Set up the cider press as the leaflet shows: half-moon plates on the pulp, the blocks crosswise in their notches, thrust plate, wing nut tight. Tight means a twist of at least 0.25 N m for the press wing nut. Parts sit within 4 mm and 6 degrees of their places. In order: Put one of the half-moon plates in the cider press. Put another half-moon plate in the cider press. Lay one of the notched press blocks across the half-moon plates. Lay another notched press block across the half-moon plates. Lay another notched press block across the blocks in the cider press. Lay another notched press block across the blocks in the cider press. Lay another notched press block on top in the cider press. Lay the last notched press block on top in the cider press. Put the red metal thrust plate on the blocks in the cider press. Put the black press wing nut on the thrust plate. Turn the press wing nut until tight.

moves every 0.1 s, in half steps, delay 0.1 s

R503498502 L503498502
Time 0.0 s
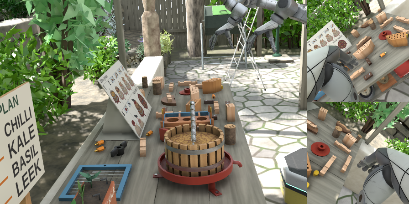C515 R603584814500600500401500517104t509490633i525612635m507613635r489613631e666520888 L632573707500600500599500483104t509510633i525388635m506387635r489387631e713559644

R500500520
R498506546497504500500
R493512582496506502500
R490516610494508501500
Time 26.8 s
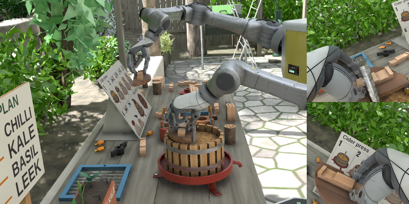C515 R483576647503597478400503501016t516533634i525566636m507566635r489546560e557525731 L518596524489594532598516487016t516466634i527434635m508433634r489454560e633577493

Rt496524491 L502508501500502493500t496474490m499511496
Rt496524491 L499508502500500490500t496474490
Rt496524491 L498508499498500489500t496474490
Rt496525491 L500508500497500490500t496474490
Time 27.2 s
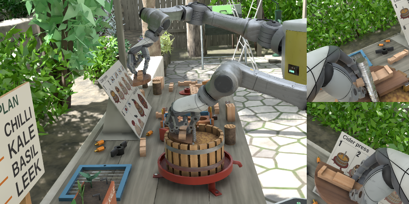C515 R483576647503597478400503501016t516533634i525566636m507566635r489546560e557525731 L518598524494594533599511486016t516466634i527433635m508434634r489454560e630576494

Rt496525491 L499508502499500492500t496474490
Rt496524491 L499508502499500492500t495474490
Rt496524491 L500508500t495474490
Rt496524491 L503506500t495474490
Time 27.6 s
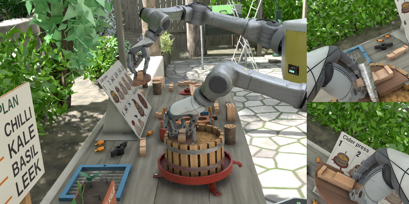C515 R483576647503597478400503501016t516533634i525566636m507566635r489546560e557525731 L517601524501595532599504486016t516466634i527434635m508433634r489454560e627575496

Rt496524491 L504506501t495474490
Rt495524491 L503506500t495474490
Rt495524491 L503508500t495474490
Rt495524491 L503510500t496474490
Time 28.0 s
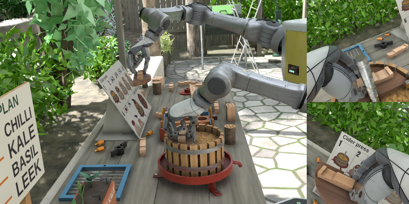C515 R483576647503597478400503501016t516533634i525566636m507566635r489546560e557525731 L517602524500595531599504486016t516466634i527434635m508434634r489454560e627575496

Rt495525491 L501498498t496474490m499511495
Rt495524491 L503498500t496473490
Rt495524491 Lt496473490
Rt495524491 Lt496473489
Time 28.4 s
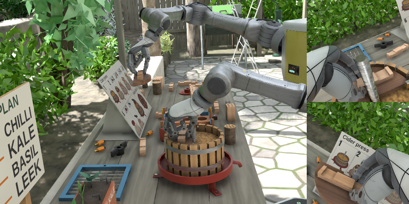C515 R483576647503597478400503501016t516533634i525566636m507566635r489546560e557525730 L517602524501595531599504486016t516466634i527434635m508434634r489454560e627575496

Rt495524491 Lt496473490
Rt495524491 Lt496474490
Rt495524491 Lt497476492i497512496m499510496
R512494484t495524491 Lt498489497i499506498m499505498
R524490461t495524491 Lt500501500i501500500m500500501
R540484430501502498500t494524491 L504496498i501499500m500499500
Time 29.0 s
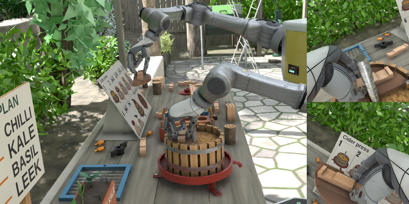C515 R484576645503597477400503501016t516533634i525566636m507566635r489546560e557525729 L517602525501595531599504486017t516467634i526433635m507433634r489454560e627575496

R552482407500504497500t494524491 Li500499500
R560480390500504497500t494524491 L504496498t500500499m500499500
R563478385t494524491 L503494500t500501500i500498500m500498500
R563476385501504498500t494524491e470476403 L501482498t499505500i500494500m500495500r500501502
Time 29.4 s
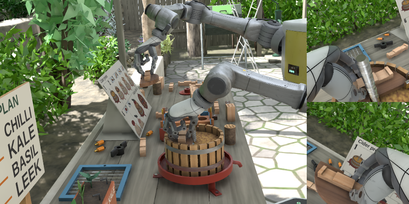C515 R493573628504597477400505503016t516533634i525566636m507566635r489546560e552523720 L517602524501595531599504486020t515468634i527431636m507432634r489454560e627575496

R565478386500504497500t494524491e475474399 L500466497i499495500m500495500r500501505
R563478385500502497500t494524491 L496456489r500501506
R563478385500502497500t494524491 L491458478t500501500r500501506
R563480385500504497500t494524491 L492470464498498499500m499500501r500501505
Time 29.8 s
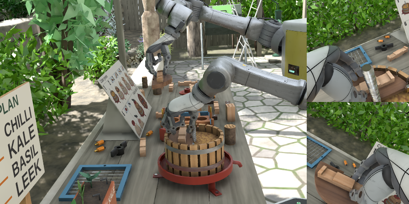C515 R505569605505597477400506505016t516533634i525566636m507566635r489546560e547517701 L516596523501595531599504486030t515473634i526426636m507426635r489455565e626572496

R563480385500504497500t494524491 L502482451498496499500r500501504
R564478388t494524491 L512492441498494499500t500499500r500501503
R565478386500502497500t494524491 L516494439498494499500
R565480386498504499500t493524491 L520508430497494498500
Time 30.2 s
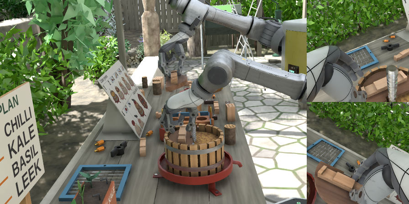C515 R519564578506597477401508508016t516533634i525566636m507566635r489546560e547513672 L516592512501595531599503489030t515473634i526426636m507426636r489457571e626568495

R562486387498504499500t493524491 L528522416497492498500
R561490388498504499500t493524491 L530536413497492498500
R561496391497502498500t493524491 L527542423497492498500
R554510408497502498500t493524491 L526552432497492498500
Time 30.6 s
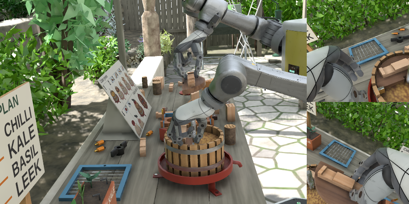C515 R532562554508597477401510511016t516533634i525566636m507566635r489546560e554512647 L521598495501596529600501494030t515472634i526426636m506426636r489457571e631569492

R542526427498502499500t493524491 L526560435497492498500
R528550449t493524491 L522560444
R519574464497502500500t493524491 L517548458498496499500
R507592480t493524491 L510528477
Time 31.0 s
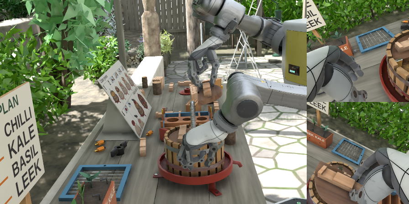C515 R540570539508597477401511512016t516533634i525566636m507566635r489546560e558517634 L526610481501596529600500498030t515472634i526426636m506426636r489457571e634573491

R499600492t493524491 L505508494
R490586497t493524491 L502498501
R484564495t493524491
R485534496t493524491
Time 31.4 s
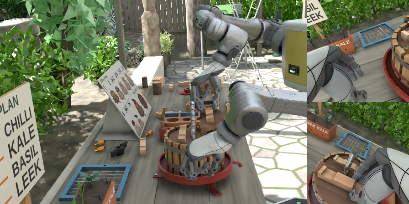C515 R539588536508597477401512512016t516533634i525566636m507566635r489546560e556525632 L526613479501596528600499499030t515472634i526426636m506426636r489457571e634574491

R494514501t492524491
Rt492524491
R502496504t492524491
Rt492524491
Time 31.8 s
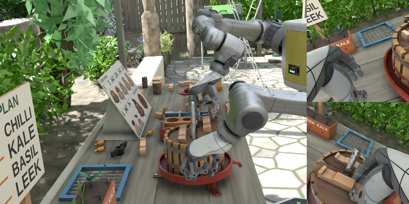C515 R537593535508597476401511512016t516533634i525566636m507566635r489546560e556528631 L526613479501596528600499499030t515472634i526426636m506426636r489457571e634574491

Rt492524491
Rt492524491
R501496506t492524491 L500496507
Rt492524491
R501498506t492524491
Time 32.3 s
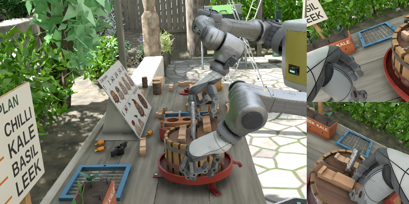C515 R537592535508597476401511512016t516533634i525565636m507566635r489546560e556528631 L526613479501596528600499499030t515472634i526426636m506426636r489457571e634574492

Rt492524491
Rt492524491
R500496503t492524491
R499498502t492524491
R496500499t492524491
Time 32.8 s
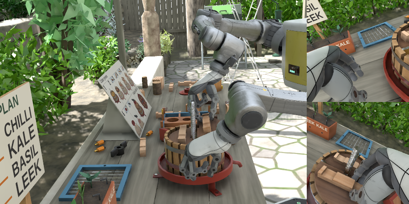C515 R537592535508597476401511512016t516533634i525565636m507566635r489546560e556528631 L526612479501596528600499499030t515472634i526426636m506426636r489457571e634574492

R496502499499502502500t492524491
R496502499t492524491
R497504500t492524491
R498506503t492524491
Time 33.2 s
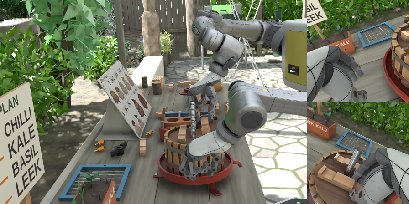C515 R536594534507597476401511513016t516533634i525565636m507566635r489546560e556529630 L526612479501596528600499499030t515472634i526426636m506426636r489457571e634574492

R499508504t492524491
R499508504t492524491i499486495
R499508504499500502500t492524491
R500508503499500504500t492524491
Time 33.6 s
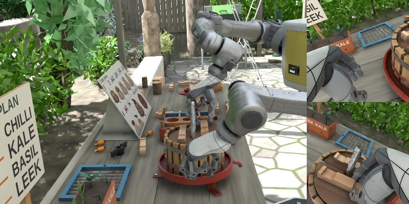C515 R535596535507597476401510513016t516533634i526565635m507566635r489546560e556530630 L526612479501596528600499499030t515472634i526426636m506426636r489457571e634574492

R503508502500500507500t492524491
R506506502500500510500t492524491i497487495
R508506503502500511500t492524491
R508508503502500511500t492524491
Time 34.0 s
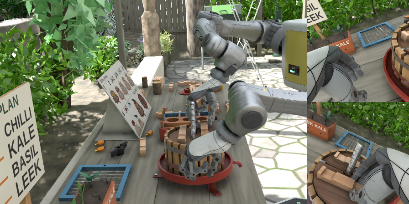C515 R535598535502597476401505513016t516533634i526565635m507566635r489546560e556530629 L526612479501596528600499499030t515472634i526426636m506426636r489457571e634574492

R506510502500500510500t492524491
R505510504501500508500t492524491
R503508502t492525491
R503506502t492525491
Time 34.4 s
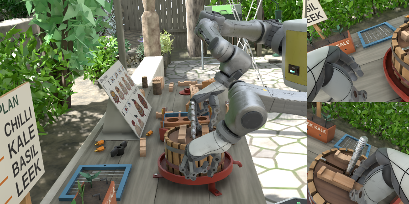C515 R536601534496597477401498513016t516533634i526565635m507566635r489546560e558530627 L526612479501596528600499499030t515472634i526426636m506426636r489457571e634574492

R502506504t492525491
R502506504t492525491
R502506504t492525491
R500508503t492525491
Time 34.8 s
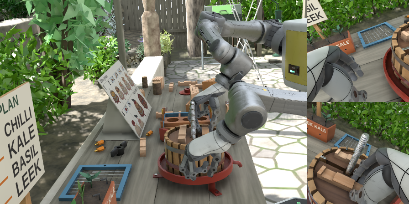C515 R536602534495597477401498513016t516533634i526565635m507566634r489546560e558531627 L526612480501596528600499499030t515472634i526426636m506426636r489457571e634574492

R500498503t492526491i498486495m499490496
Rt492526490
Rt492526490
Rt492526490i497487495
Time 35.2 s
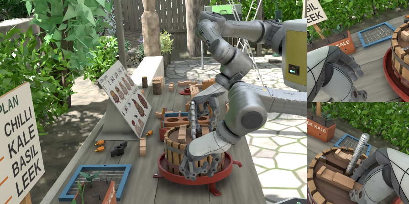C515 R536602534496597478401498513016t516532634i527564635m507565634r489546560e558531627 L526613480501596528600499499030t515472634i526426636m506426636r489457571e633574492

Rt493526490
Rt493526490
Rt497523492i497488495m500491496 Lt500501500m500499500
Rt496511497i499495498m500496498 Lt499504500i500496500m500496500
R502496504t500499500i501500500m499500500 Lt499505500m500495500
Ri500501500m499501500 Li500496500
R502494504
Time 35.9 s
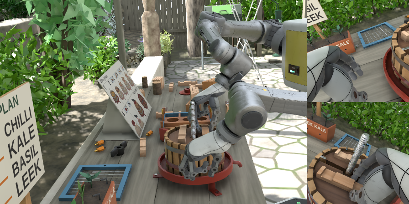C515 R536602534496597478401499513018t515531634i527565635m507566634r489546560e558531627 L526612479501596528600499499036t514475634i526423636m507423636r489457571e634574492

Rt500500499i500501500m500501500
R502492501t500499500i500502500m500502500
R505480504t499496500i500506500m500505500r500499502
R510462507i499507500m500505500r500499505 L502496504
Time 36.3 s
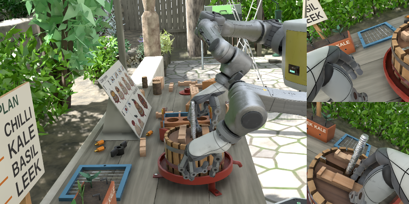C515 R536601534496597477401499513022t515530634i527567635m507568635r489546560e558530627 L526612479501596528600499499039t514477634i526421636m507421636r489457571e634574492

R514454521500502500500t500498500i499505500r500498508 L498482516
R518456539500506500500m500502501r500498507 L490462533
R517470568500510500500t500501501r500499505 L480438557
R511480593500514500500r500499503 L471424576
